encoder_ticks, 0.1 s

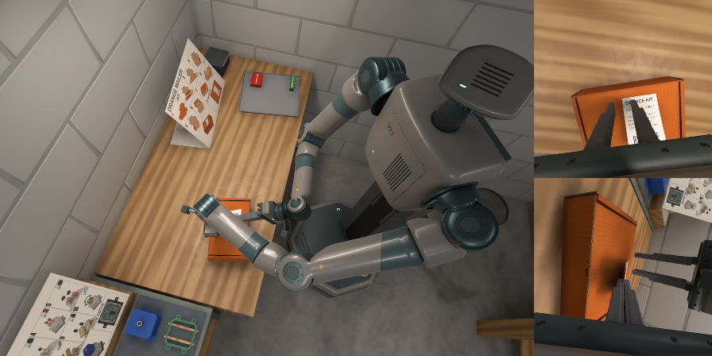R joints 14 15 -60 108 -39 -87 -15, 567 -87 124, 83 -24 -50, 48 -14 87, 0. L joints 62 -1 -79 57 62 -83 40, 659 -77 118, -1 -4 -100, -28 -96 4, 32. Torso joints 927. Base. Camera 614 304 1329, -15 -40 -90, -96 28 4
2208,2215,1363,3276,1603,1058,1877,0,2756,2032,1153,2693,2753,1108,2505,32,927,0,0,2048

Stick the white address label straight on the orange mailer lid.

2200,2216,1349,3253,1592,1072,1906,0,2752,1985,1138,2654,2735,1110,2521,32,926,0,0,2048
